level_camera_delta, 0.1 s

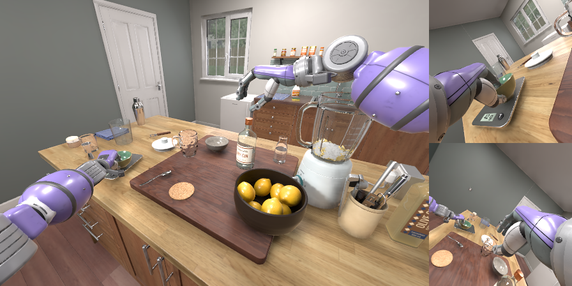R 92 100 471, -45 83 34, -66 -56 49, 34, tips 15 22 125, 21 71 125, 4 71 125, -12 72 122. L -432 417 622, -16 81 56, 21 59 -78, 0, tips 16 -39 124, 23 -54 125, 4 -53 125, -13 -60 121. Head 2 26. Camera 478, 0 44 90, 100 0 0

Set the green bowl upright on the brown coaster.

R500500499500500500501t500500500i500500500m500500500r500500500 L509470492500501500500t502475488i497516493m500506497r500502499 E499500
